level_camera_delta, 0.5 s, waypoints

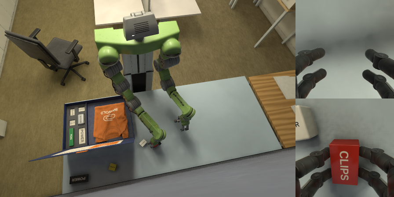R 88 1436 240, -12 99 -9, 79 14 60, 35, tips 18 -25 146, 18 26 146, -18 26 146, -18 -25 146. L 325 1328 373, 2 99 -11, -18 11 98, 58, tips 18 37 146, 18 -37 147, -18 -37 147, -18 37 146. Base. Camera 1459, 2 91 42, 100 -2 0

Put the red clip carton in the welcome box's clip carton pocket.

R504463502500500500485t500511497i500483495m500483495r500517495 L499500500t500500500i500500500m500500500r500500500 B500500500
